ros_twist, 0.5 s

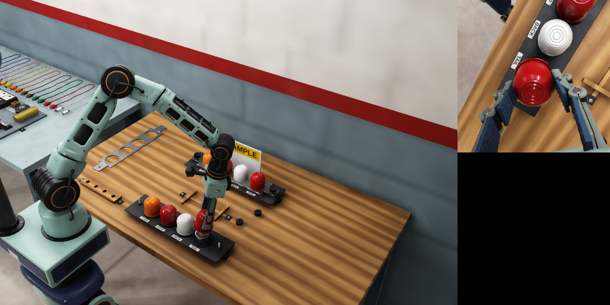R 350 -290 133, -15 15 -98, 71 71 0, 58. Base. Camera -475 -1001 1190, 65 48 -59, 59 -81 -1

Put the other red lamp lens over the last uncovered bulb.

twist: {linear: {x: -0.001, y: -0.002, z: -0.028}, angular: {x: 0.00, y: 0.00, z: 0.00}}
gripper: {position: 0.049}
cmd_vel: {linear: {x: 0.000, y: 0.000}, angular: {z: 0.000}}
